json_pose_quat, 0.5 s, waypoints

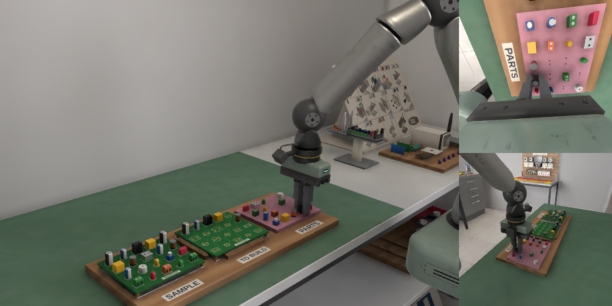R 352 299 894, 0 0 -100, 100 0 0, 13. Camera -306 1200 1397, 67 -67 -32, -70 -72 3
{"arm": {"position": [0.352, 0.299, 0.894], "rotation": [0.000, 0.707, 0.707, -0.002], "gripper": 0.013}}

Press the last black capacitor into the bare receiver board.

{"arm": {"position": [0.373, 0.333, 0.926], "gripper": 0.000}}
